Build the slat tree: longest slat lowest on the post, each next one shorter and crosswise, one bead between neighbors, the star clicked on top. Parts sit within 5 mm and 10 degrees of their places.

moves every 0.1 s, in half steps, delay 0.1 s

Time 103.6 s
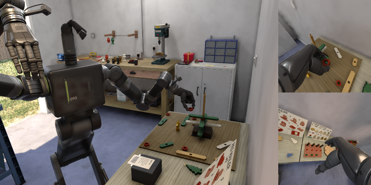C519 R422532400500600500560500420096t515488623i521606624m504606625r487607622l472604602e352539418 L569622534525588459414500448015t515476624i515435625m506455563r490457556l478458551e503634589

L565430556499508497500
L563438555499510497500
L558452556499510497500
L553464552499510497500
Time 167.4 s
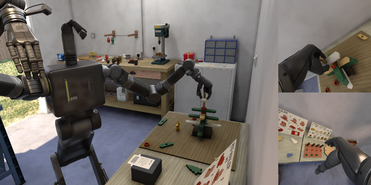C519 R422532400500600500560500420096t515488623i521606624m504606625r487607622l472604602e352539418 L595619558499600495408501539013t515473624i515436625m507455563r490457556l478458551e517621586

L499514502477500511500
L499512504475500510500
L499514504475500510500
L499526502477502511500
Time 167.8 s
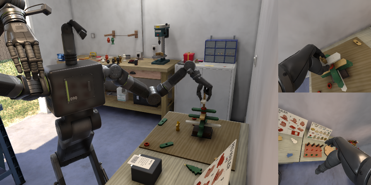C519 R422532400500600500560500420096t515488623i521606624m504606625r487607622l472604602e352539418 L595621558493598479408502539013t515473624i515436625m507455563r490457556l478458551e516622584

L499540502477502511500
L499546502477500511500
L499544502477500511500
L498532499
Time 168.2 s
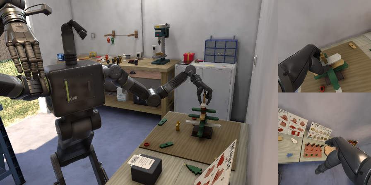C519 R422532400500600500560500420096t515488623i521606624m504606625r487607622l472604602e352539418 L595630558485591461408501539013t515473624i515436625m507455563r490457556l478458551e515625581

L498516499495500502500
hold
hold
hold
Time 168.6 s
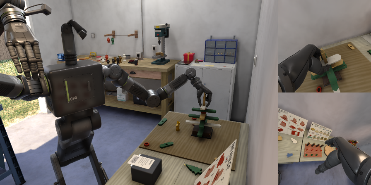C519 R422532400500600500560500420096t515488623i521606624m504606625r487607622l472604602e352539418 L595631559484590459408501539013t516473624i515436625m507455563r490457556l478458551e514626581

Lt500483495
Lt500487497i502514496
Lt500496499i501505499
L499502497t500501500i500499500
L499500497t500501500i500499500
Lt500502500i500498500
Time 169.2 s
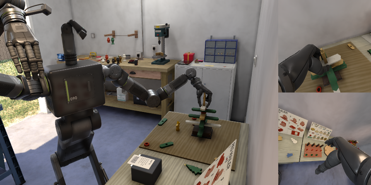C519 R422532400500600500560500420096t515488623i521606624m504606625r487607622l472604602e352539418 L595632558483590459408501539015t515475624i515435626m507455563r490457556l478458551e514626581

L498492499t500502500i500498500
L499488504t500506500i500493500m500500502r500501501l500501501
L501480509t500510500i500489500m500501505r500501502
L505474517500498500500t500507500m500501506r500502506l500501504
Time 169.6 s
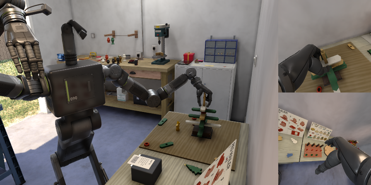C519 R422532400500600500560500420096t515488623i521606624m504606625r487607622l472604602e352539418 L595631559484590459408501539021t515478624i515430626m507455564r490457556l478459551e514626581

L508474524503492499500m500500506r500501504
L505478532505482498500m500500506r500503504l501501506
L489484534509476499500m500501505r500501505
L469486533510470497500l501501504
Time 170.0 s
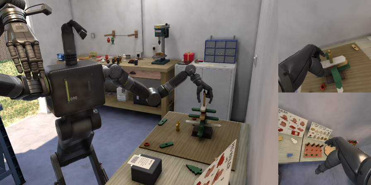C519 R422532400500600500560500420096t515488623i521606624m504606625r487607622l472604602e352539418 L596626565489591461404501529030t515484624i515422626m507456572r490460562l478460557e515624584

L449492524511468498500
L435496510513468499500r500500502
L425500490513472499500r500500501l500500501
L419506470513474499500
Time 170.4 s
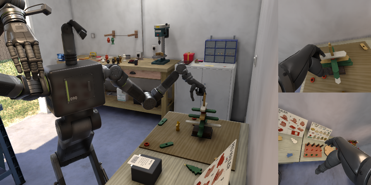C519 R422532400500600500560500420096t515488623i521606624m504606625r487607622l472604602e352539418 L586625569498594466400501509030t515484624i515422626m507457574r490460566l479461559e508631584

L415514452515476501500m500500501
L418520438514480503500
L419528425510486502500
L421534420508492503500
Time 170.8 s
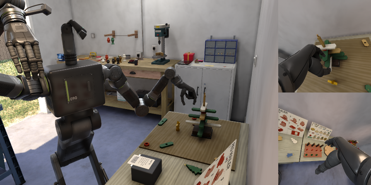C519 R422532400500600500560500420096t515488623i521606624m504606625r487607622l472604602e352539418 L570629559503597475400501493030t515484624i515422626m507457574r490460566l479461560e496641581

L423542419506496502500
L426548422506502502500
L426552428502510501500
L426556434497516501500
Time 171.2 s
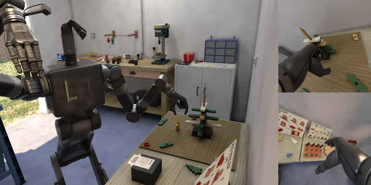C519 R422532400500600500560500420096t515488623i521606624m504606625r487607622l472604602e352539418 L552640541503598480400501493030t515484624i515422626m507457574r490460566l479461560e480650575

L424562440495522502500e407520510
L425564449493528502500e410504552
L423564459489534500500e420482596
L423562467487536501500e429466612
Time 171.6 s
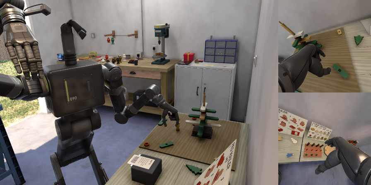C519 R421532400500600500560500420096t515488623i521606624m504606625r487607622l472604602e352539418 L538651531498597476400500508030t515484624i515422626m507457574r490460566l479461560e465653578

L423558478485538505500e429462593
L426554486483538506500e432458580
L430546493483536506500e442454572
L432540500483536506500
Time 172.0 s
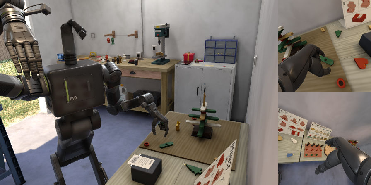C519 R421532400500600500560500420096t515488623i521606624m504606625r487607622l472604602e352539418 L521663527488594468406500534030t515484624i515422626m507457574r490460566l479461560e451645598

L437532504484534509500
L443526509484530509500
L452520508486526508500
L461516507489520507500
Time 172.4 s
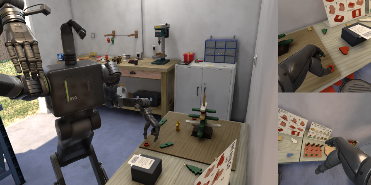C519 R421532400500600500560500420096t515488623i521606624m504606625r487607622l472604602e352539418 L508669528475589462417500555030t515484624i515422626m507457574r490460566l479461560e443636611

L478510502493512506500
hold
L501500498
hold
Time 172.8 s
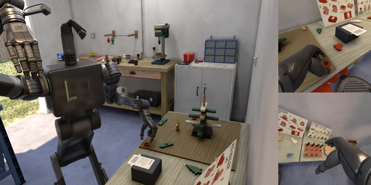C519 R421532400500600500560500420096t515488623i521606624m504606625r487607622l472604602e352539418 L503671528469586460421500561030t515484624i515422626m507457574r490460566l479461560e442631615

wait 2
L503500499
hold
L503500497
L503500497
L503500499
hold
L502506501t500495500i500506499
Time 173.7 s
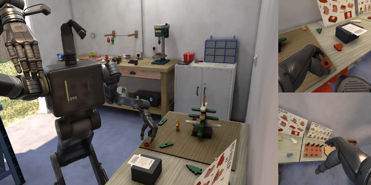C519 R421532400500600500560500420096t515488623i521606624m504606625r487607622l472604602e352539418 L504671528469586460421500561030t515484624i515422626m507457574r490460566l479461560e442632615

L501518498
L501526498i500506500
L501524498t500496500i500504500
L503518499i500504500
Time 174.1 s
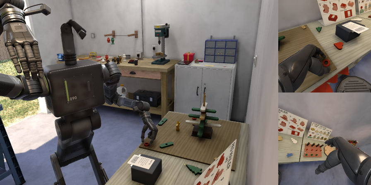C519 R421532400500600500560500420096t515488623i521606624m504606625r487607622l472604602e352539418 L504675528469586460421500561022t515479624i515429625m507457574r490460566l479461560e442632614

L503512499t500497500i500505500
Lt500496500i500504500
Li500504500
Lt499496500i500505500
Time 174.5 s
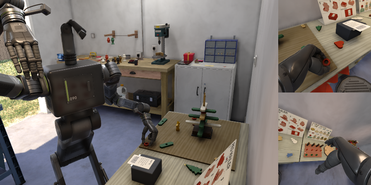C519 R421532400500600500560500420096t515488623i521606624m504606625r487607622l472604602e352539418 L504677528469586460421500561017t516476624i515433625m507457574r490460566l479461560e442632614

Lt499498500i500503500
L501498498t500494498i501506498m500500498r500500499l500500498
L501494498t501489498i502510497m500500497r500500497l501500497
L501484498t501491498i501508498m500500497
L500474500t500495499i500504499m500500497r500500497l501499497
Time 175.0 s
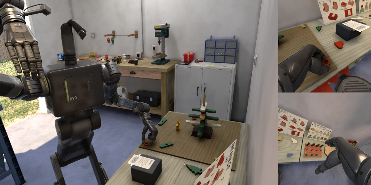C519 R421532400500600500560500420096t515488623i521606624m504606625r487607622l472604602e352539418 L504676528469586460421500561015t515475624i516435625m507457572r490460564l479461558e442632614

L511464498503494499500m500500497r500500497
L529456491503486497500m500500497l500500498
L549448484503478497500m500500497r500499498l500500498
L564442481505470498500
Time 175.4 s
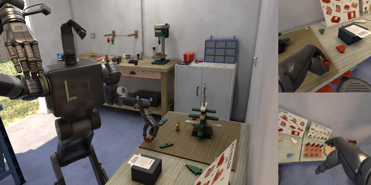C519 R421532401500600500560500420096t515488623i521606624m504606625r487607622l472604602e352539418 L507669527473587460417500556015t515475624i515434625m507457569r490460561l479460555e443633614

L577436481505466498500t501495499m500499498r500499498l500499499
L585432484505464498500
L588428487507466498500
L588426492507468498500
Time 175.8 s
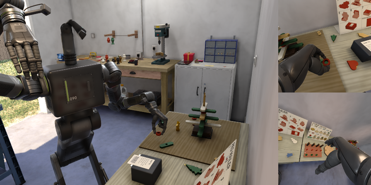C519 R421532400500600500560500420096t515488623i521606624m504606625r487607622l472604602e352539418 L523655524484589458406500534016t515475624i515434625m507456567r490459559l479459554e453641605

L588424498505470498500
L586426504503474499500
L586422510503480499500
L584422516502486501500
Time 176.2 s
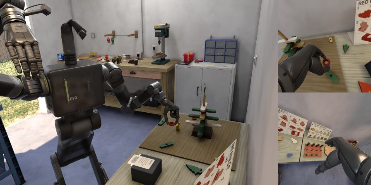C519 R422532400500600500560500420096t515488623i521606624m504606625r487607622l472604602e352539418 L542640524494591458401500515016t516475624i515434625m507456566r490459559l479459554e476644596

L583424524
L584426531
L582430537498504499500
L582430543496508499500
